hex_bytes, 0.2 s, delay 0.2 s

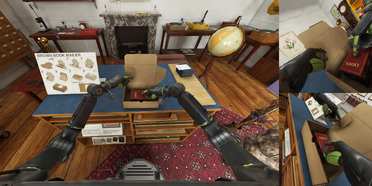R 72 508 417, -17 98 12, -73 -20 65, 0, tips 33 78 94, 29 113 121, 6 41 64, -10 38 59, -22 37 54. L -96 443 492, 36 81 46, -50 59 -63, 0, tips 32 -78 95, 29 -109 122, 5 -40 64, -10 -38 59, -22 -37 55. Base. Head 0 47. Camera 1391, 0 73 68, 100 0 0

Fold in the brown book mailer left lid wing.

80B8077FE800800800FFF8008008008008008008008008008008008008008008007369436E47748798C5FFF800800800800800800800800800800800800800800800800800800800800
